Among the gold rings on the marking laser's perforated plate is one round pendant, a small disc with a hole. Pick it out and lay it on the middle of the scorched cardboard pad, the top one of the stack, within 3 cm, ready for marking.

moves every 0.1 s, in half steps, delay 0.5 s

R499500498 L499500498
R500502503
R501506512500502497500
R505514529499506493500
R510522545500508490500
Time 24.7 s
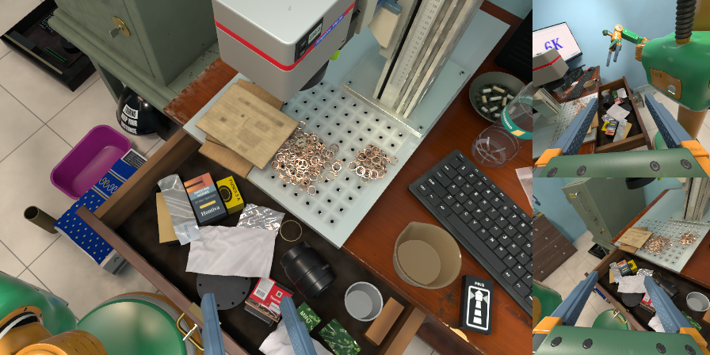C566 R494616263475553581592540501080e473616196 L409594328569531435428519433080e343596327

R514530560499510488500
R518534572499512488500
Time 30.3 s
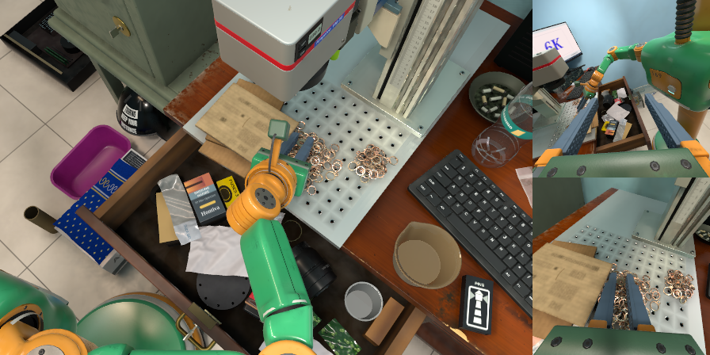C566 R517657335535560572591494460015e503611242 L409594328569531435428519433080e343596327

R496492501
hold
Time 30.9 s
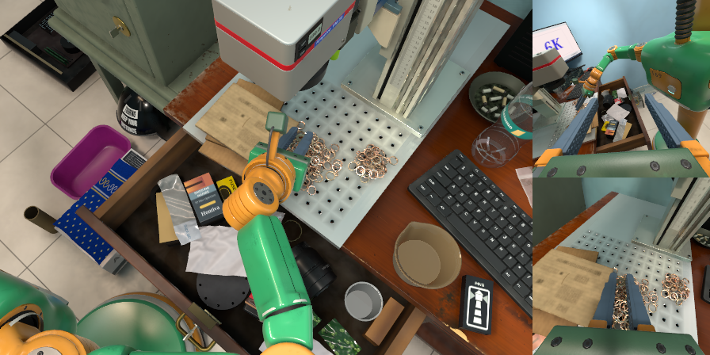C566 R516653335535560572591495460015e503610242 L409594328569531435428519433080e343596327

hold
hold
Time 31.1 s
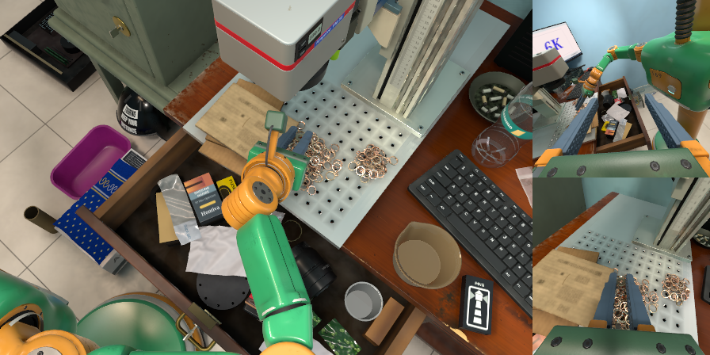C566 R516653335535559572591494460015e503610242 L409594328569531435428519433080e343596327

Re498514501 Le503498500
hold
R499500498e497518500
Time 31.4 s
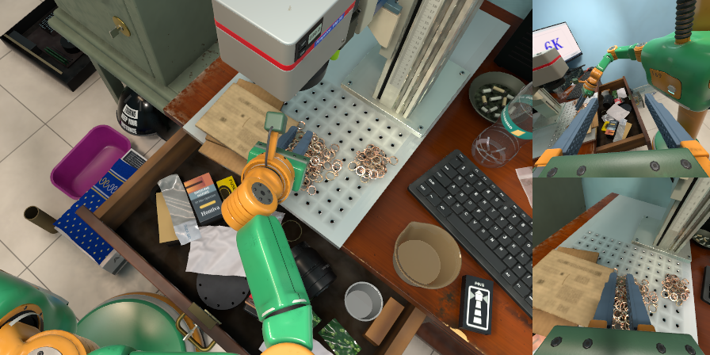C566 R516653335535559572591494460015e503610242 L409594328569531435428519433080e343596327

R491496502503498500500e498516504
R479496506
R463494514507496499500
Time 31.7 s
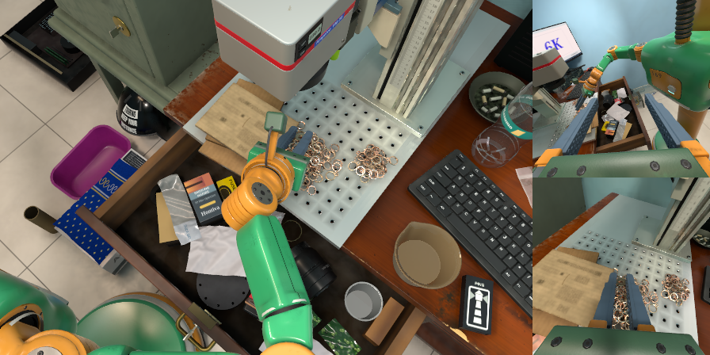C566 R516653335535559573591494460015e503611242 L409594328569531435428519433080e343596327

R446494519510492500500
R438496521510490500500
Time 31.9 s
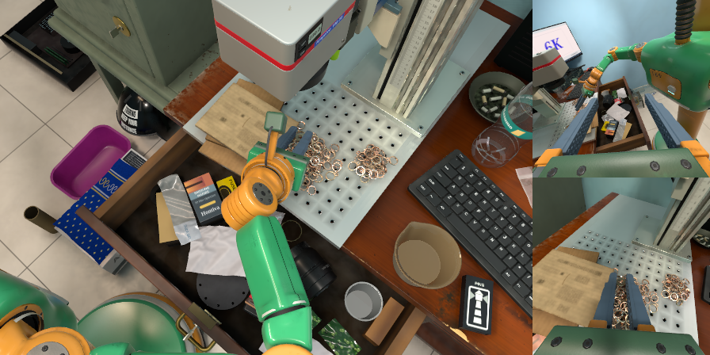C566 R516653335535559572591494460015e503611242 L409594328569531435428519433080e343596327

R436498522508492501500
R439504522510492503500
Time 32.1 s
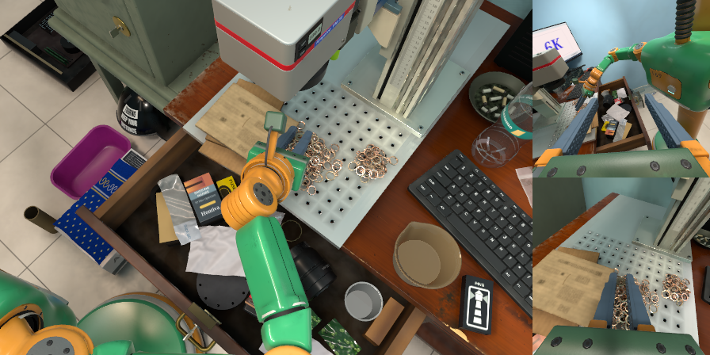C566 R515653335535559573592495460015e503613242 L409594328569531435428519433080e342596327

R445510520511490501500
R452514517510488500500e491534515
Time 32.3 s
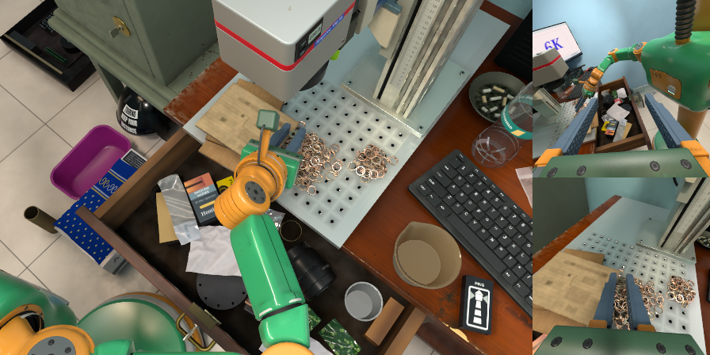C566 R512652337534558574592495461015e503614243 L409594328569531435428519433080e343596327

R470516510508492501500e481564502
R491516502e479568489
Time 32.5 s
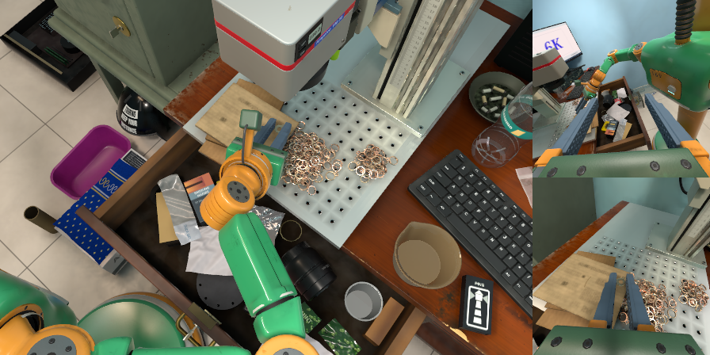C566 R504652340531554578594497465015e503616247 L409594328569531435428519433080e343596327

R504512495503502500500e481550489
Re489526496
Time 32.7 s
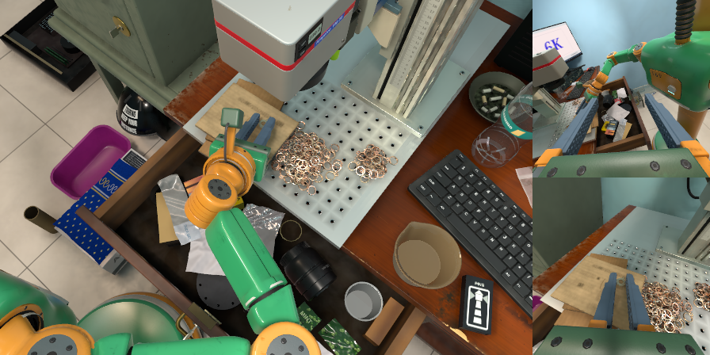C566 R498653343529552581595498467015e502619249 L409594328569531435428519433080e343596327

hold
R500500500
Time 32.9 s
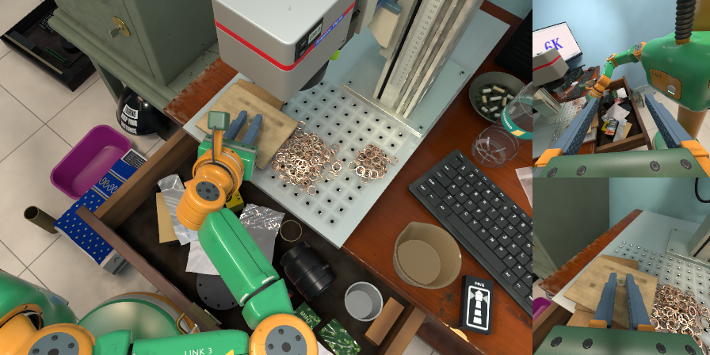C566 R493654345525549583596499471015e500625250 L409594328569531435428519433080e343596327

hold
hold
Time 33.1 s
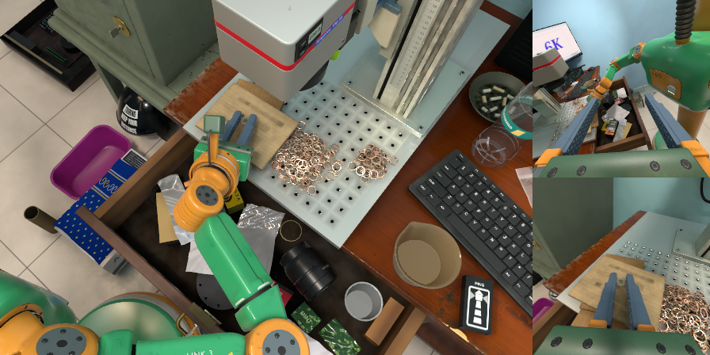C566 R493656345525548584596500472015e498630248 L409593328569531435428519433080e343596327

R497500500e493514501
R499504498500500500513e483532498
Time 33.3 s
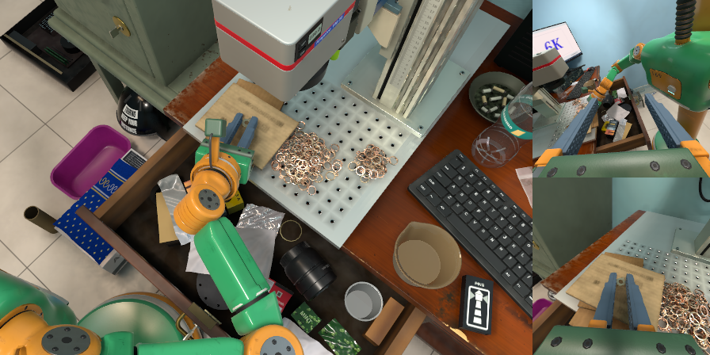C566 R493657344525548584596500471015e498631248 L409594328569531435428519433080e343596327

Re484532495
R502502496
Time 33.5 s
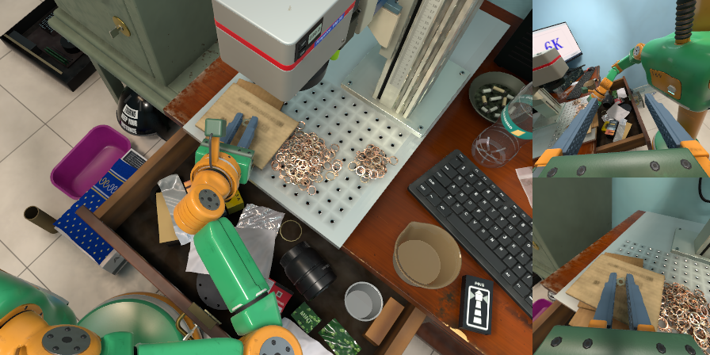C566 R493657345525548584596500471015e498632248 L409594328569531435428519433080e343596327

R501490494
R497476490500500500540
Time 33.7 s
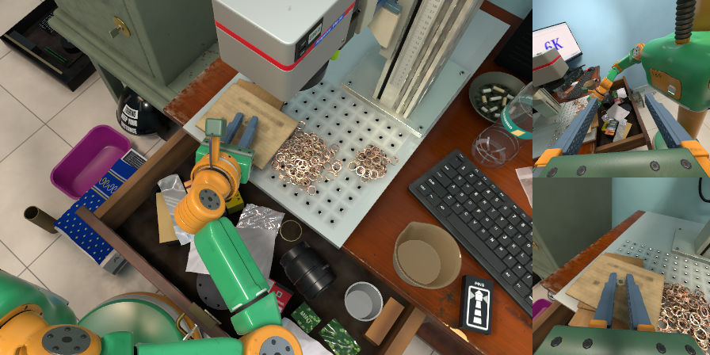C566 R493657345525548584596500471015e498632248 L409594328569531435428519433080e343596327

R493466478500500500540
R490462465500500500530
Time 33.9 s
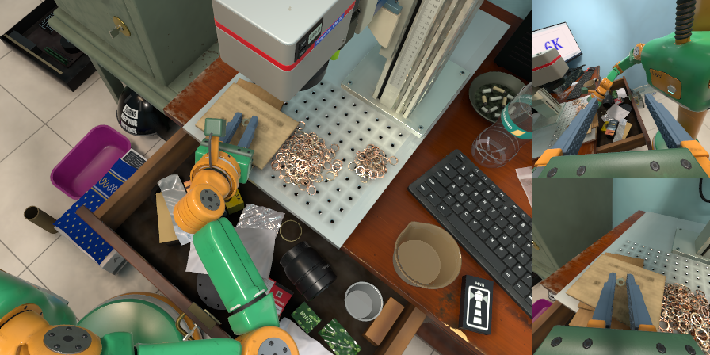C566 R493658345525548584596500472028e496636247 L409594328569531435428519433080e343596327

R487464454
R485470448
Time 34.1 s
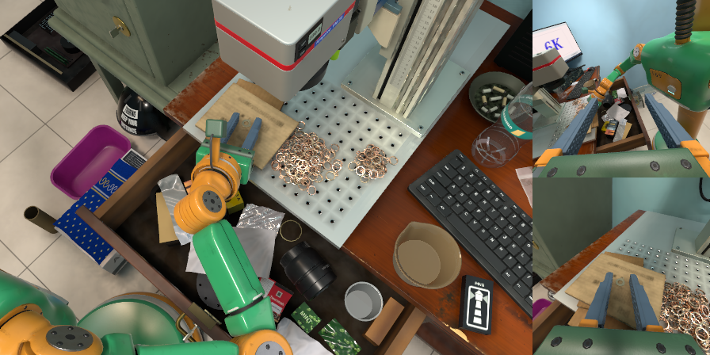C566 R493658345525548584596500471028e495636247 L409594328569531435428519433080e343596327

R486478453
R489484463
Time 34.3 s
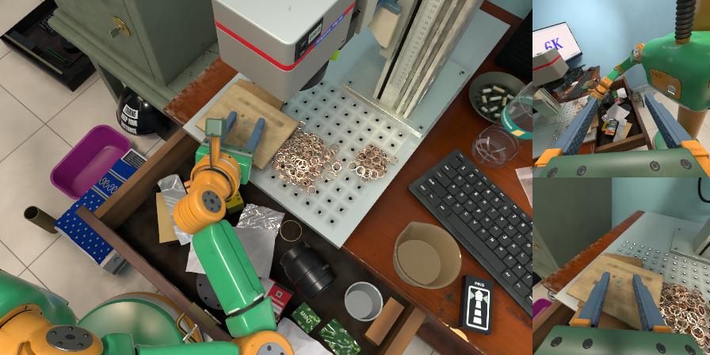C566 R493655344525548584596500472050e496635247 L409594328569531435428519433080e343596327

R493490478 L499500498
hold
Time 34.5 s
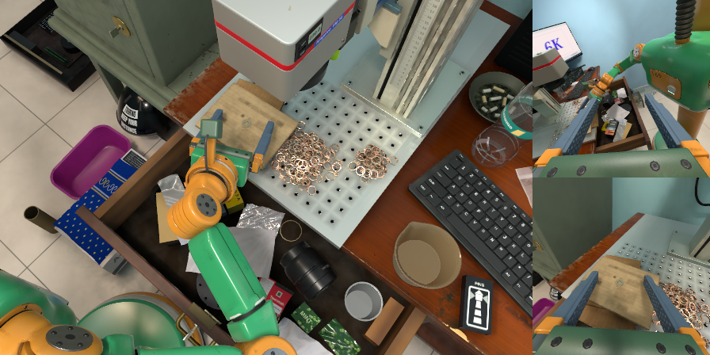C566 R491650339525548584596500472080e498631243 L409594328569531435428519433080e343596327

hold
hold
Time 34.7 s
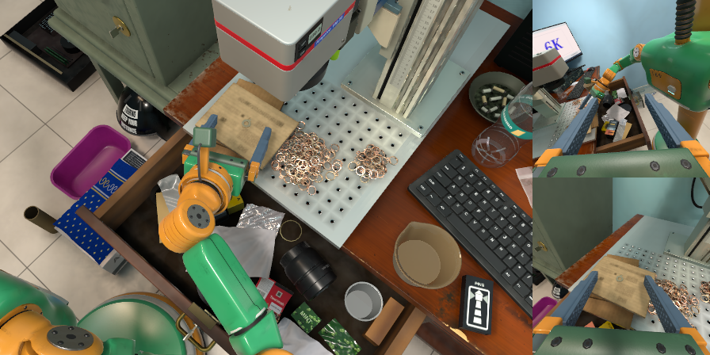C566 R490647334525548584596500471080e499627239 L409594328569531435428519433080e343596327

hold
hold
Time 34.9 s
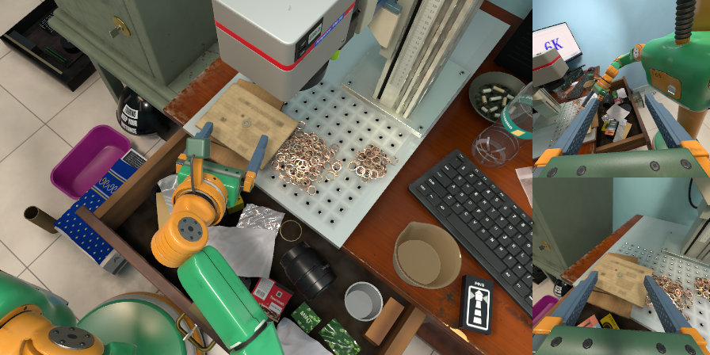C566 R489646331525548584596500472080e500626238 L409593328569531435428519433080e343596327

hold
hold
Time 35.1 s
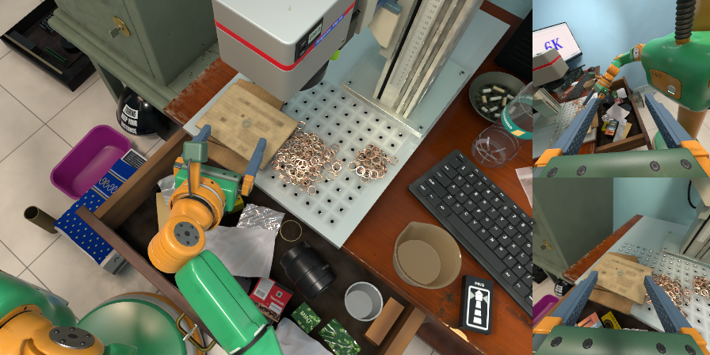C566 R489645330525548584596500471080e500625237 L409594328569531435428519433080e343596327

hold
hold
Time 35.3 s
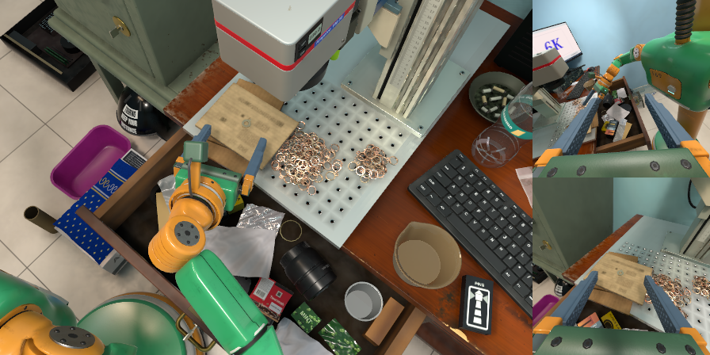C566 R489645330525548584596500471080e500625237 L409594328569531435428519433080e343596327

hold
hold
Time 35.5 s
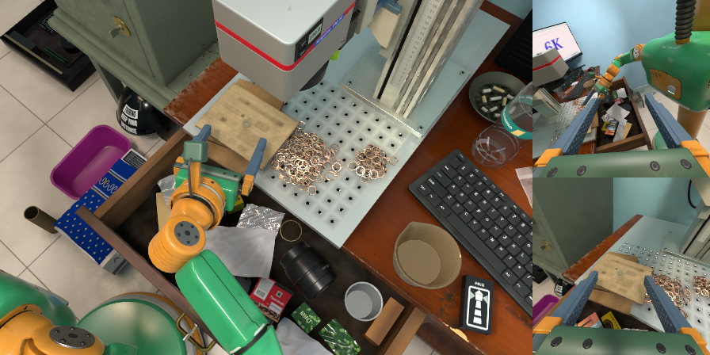C566 R489645330525548584596500471080e500625237 L409593328569531435428519433080e343596327

hold
hold
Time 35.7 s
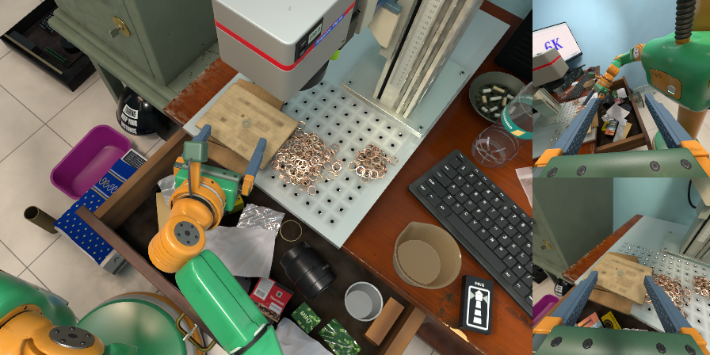C566 R489645330525548584596500471080e500625237 L409593328569531435428519433080e343596327

done
